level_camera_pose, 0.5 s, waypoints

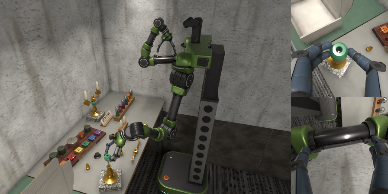R 171 465 1608, 0 100 0, -96 0 28, 126, tips 0 -75 146, 12 74 147, -12 74 147. L -219 835 797, -57 70 -42, -58 2 81, 32, tips 0 24 144, 12 -24 146, -12 -26 146. Base. Camera 1854, 0 49 87, 100 1 0
R543616652500600500404500528126t500500500i500500500m500500500 L445709449443570458442502581032t500500500i500500500m500500500 B500500500

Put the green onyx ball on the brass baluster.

L445720449443570458442502581018t500486496i500509497m500512497
